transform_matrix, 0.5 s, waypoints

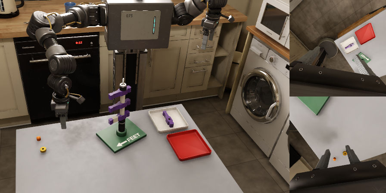R 586 -424 155, 1 1 -100, 100 -9 1, 50. L 401 279 428, 0 0 -100, 78 -63 0, 110. Camera 1638 -355 1050, -78 22 -58, 22 97 7
right matrix: 0.091 0.996 0.007 0.586 0.996 -0.091 0.005 -0.424 0.006 0.006 -1.000 0.155; gripper: 0.050
left matrix: 0.627 0.779 -0.002 0.401 0.779 -0.627 -0.002 0.279 -0.003 0.000 -1.000 0.428; gripper: 0.110

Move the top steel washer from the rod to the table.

right matrix: -0.167 0.986 -0.003 0.566 0.986 0.167 0.000 -0.283 0.000 -0.003 -1.000 0.280
left matrix: 0.627 0.779 -0.001 0.401 0.779 -0.627 -0.002 0.279 -0.002 0.001 -1.000 0.428
